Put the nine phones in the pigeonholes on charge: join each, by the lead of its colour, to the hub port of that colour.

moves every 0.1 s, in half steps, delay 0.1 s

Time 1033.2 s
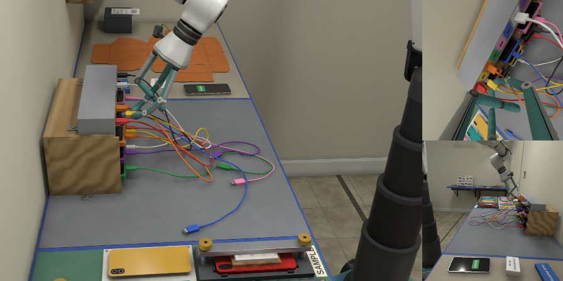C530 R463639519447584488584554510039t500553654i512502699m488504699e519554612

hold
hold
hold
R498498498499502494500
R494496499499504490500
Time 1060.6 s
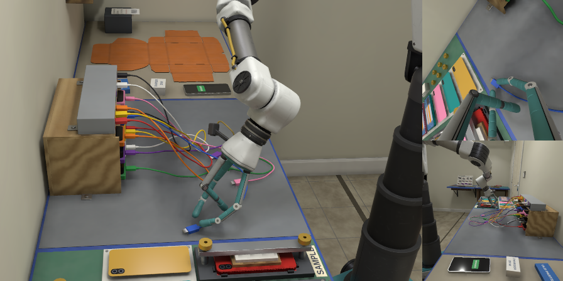C530 R502677473449582473572557539046t500553654i516508699m485509699e522576570

R499524496
R502520498
R502514500i499501500
R502510500m500501501
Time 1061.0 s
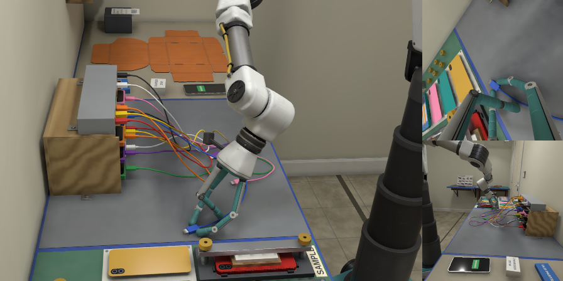C530 R501681472450582472572557540046t500553654i516508699m485508699e523578569

Ri498504501m499503502
Ri497507501m499505502
Ri496509502m498507503
Ri495511502m498508504
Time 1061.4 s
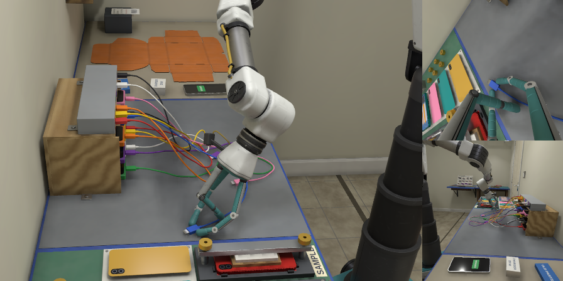C530 R502681472450582472571557540045t500553654i516507699m485507699e523578569

Ri494513502m498509504
hold
R502514500
Ri490494499m509494499
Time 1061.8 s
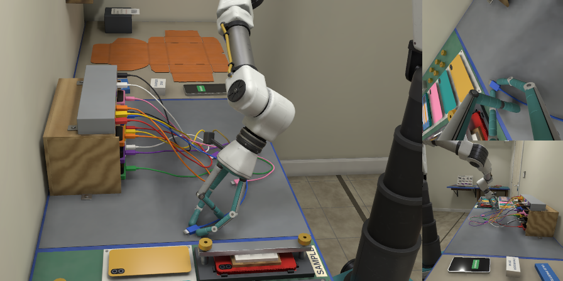C530 R501681472450582471571558540046t500553654i516509701m485509701e523578569

Ri478487491m522487491
Ri481490492m520489492
Ri484498494m517497494
Ri484502495m517501495
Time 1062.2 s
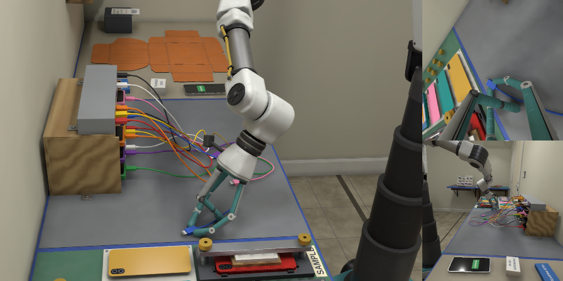C530 R501683472450582472572557540039t500553654i512499698m488500698e523578568

hold
hold
hold
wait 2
R502494502
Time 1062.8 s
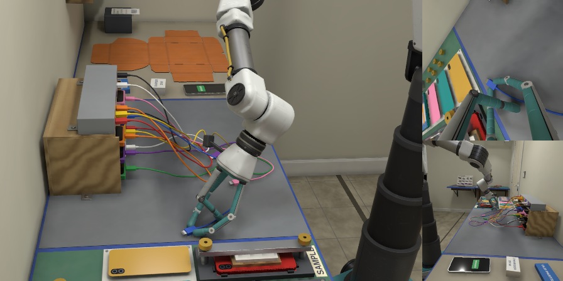C530 R501682471450582472571557540039t500553654i513500698m488500698e523578569

R502486502500502502500
R502472502500504502500
R504458501500506500500
R505444505500508500500
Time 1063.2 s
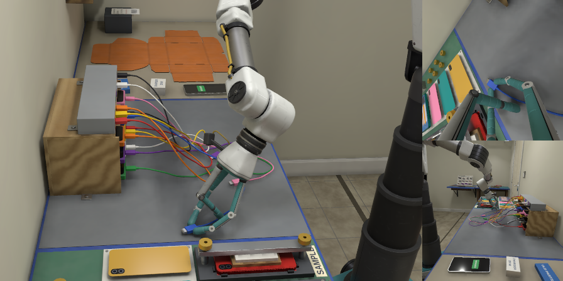C530 R501680472449582472572558539039t500553654i513502699m488502699e523577569

R505432509500510500500
R502420516500510500500e484460514
R501414522500510500500e481452523
R500408526500510500500
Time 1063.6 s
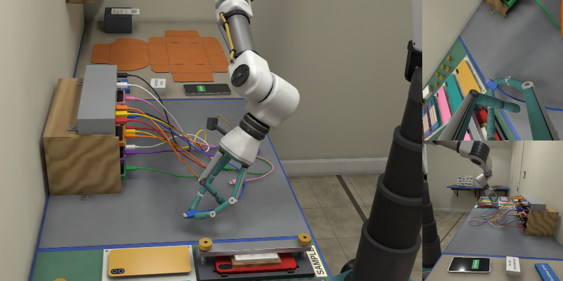C530 R501669474448582475574558536039t500553654i513503699m488502699e521572571

R501406532500510500500
R499404535500510500500
R499402536502510500500
R498402539502510500500
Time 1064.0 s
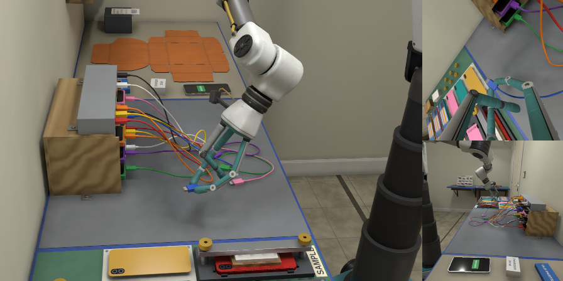C530 R501655479447582477575558532039t500553654i513503699m488502699e518564577

R496404543502510500500e488446540
R491410552500514500500e489448548
R487414561500518502500
R482424573500524500500
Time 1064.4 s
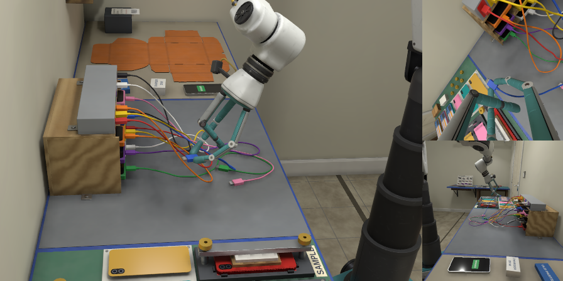C530 R499642487446582481577557527039t500553654i513503699m488502699e516557583

R478434582500528500500
R475442589502530500500
R471448591502532500500
R469452593502532500500e502472566
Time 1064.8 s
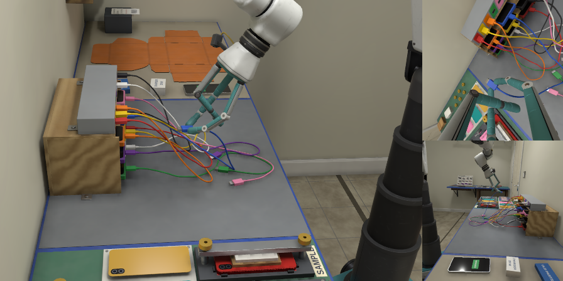C530 R495633500444582489580557515039t500553654i513503699m488502699e516552592

R467460594500530500500
R467472590500528502500
R464484588500524502500
R462494582500522502500
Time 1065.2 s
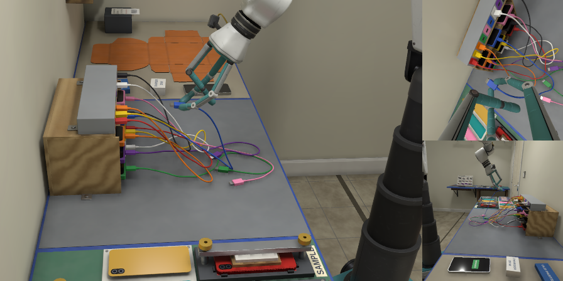C530 R491628513443582496582557505039t500553654i513503699m488502699e517549600

R459504579502520500500
R459510577502518500500
R458514575502516500500
R458516573500516500500e515498558
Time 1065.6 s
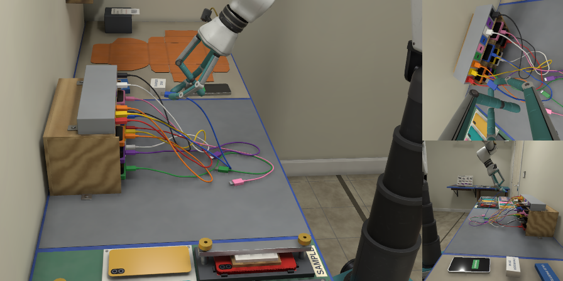C530 R484629525443582502582557496039t500553654i513503699m488502699e518549609

R460516573500514500500
R458516573500512500500
R458518571
R453520566500502502500
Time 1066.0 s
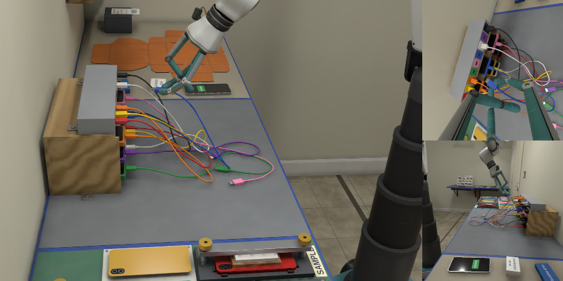C530 R478632537443582507581557491039t500553654i513503699m488502699e520549617

R448524562500494500500
R445526553500482500500
R442528545500472498500
R444524534499470496500
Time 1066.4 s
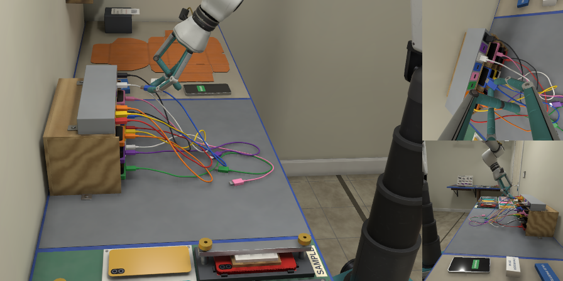C530 R469636547443582503582557495039t500553654i513503699m488502699e525551628

R447516526499474494500
R456508515499480492500
R465504507497486492500
R474502504497492492500
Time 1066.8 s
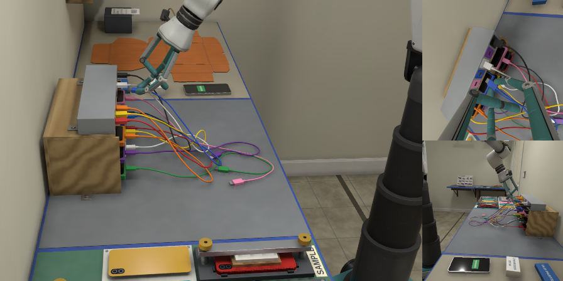C530 R461639550446584496584554505039t500553654i513503699m488502699e527551633

R484500502
R492498501499498496500
R498496498500498498500
R500496498
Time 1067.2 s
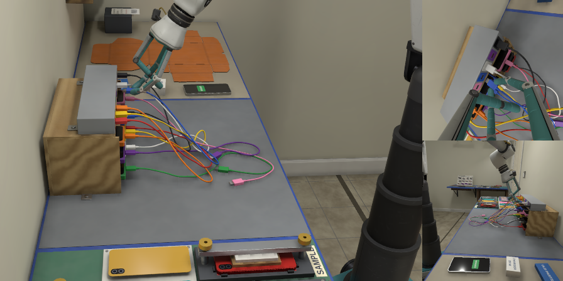C530 R459639550449586494586551506039t500553654i513503699m488502699e528551633

hold
hold
hold
R502496498505496503500
R500496498509494505500
